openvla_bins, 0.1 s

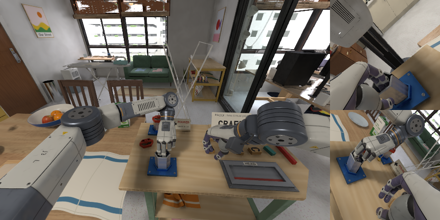R 166 148 420, 0 85 53, -48 -47 74, 16, tips 15 31 125, 24 63 126, 7 62 126, -10 40 66, -21 39 59. L -9 180 538, 2 89 45, 10 -45 89, 18, tips 15 -30 125, 24 -63 125, 6 -64 125, -10 -39 62, -22 -39 56. Camera 1369, 0 -85 -53

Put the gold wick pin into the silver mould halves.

128 128 128 128 128 128 43 128 128 128 128 128 128 128 128 128 128 128 128 128 128 128 128 128 128 128 128 128 50 128 128 128 128 128 128 128 128 128 128 128 128 128 128 128
